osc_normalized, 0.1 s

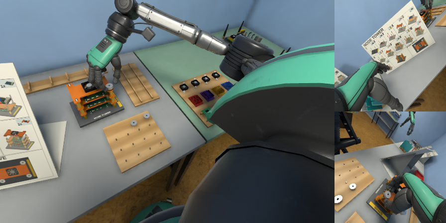R 491 -228 126, 1 2 -100, -2 100 2, 26, tips 15 26 124, 24 68 126, 6 68 125, -10 41 63, -21 38 57. L 383 371 213, 0 0 -100, -88 48 0, 96, tips 15 12 123, 21 -106 124, 4 -106 125, -13 -107 122, -28 -104 102. Base. Head -46 46. Camera 112 -58 483, 38 -50 -78, -71 -70 9

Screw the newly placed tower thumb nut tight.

[0.002, 0.000, -0.005, 0.002, 0.002, 0.287, 0.45, 0.000, 0.000, 0.000, 0.000, 0.000, 0.000, 0.000, 0.000, 0.000, 0.000, 0.000, 0.000, 0.000, 0.000, 0.000, 0.000, 0.000, 0.000, 0.000, 0.000, 0.000, -1.00, 0.000, 0.000, 0.000, 0.000, 0.000, 0.000, 0.000, 0.000, 0.000, 0.000, 0.000, 0.000, 0.000, 0.000, 0.000, 0.000, 0.000, 0.000, 0.000, 0.000]
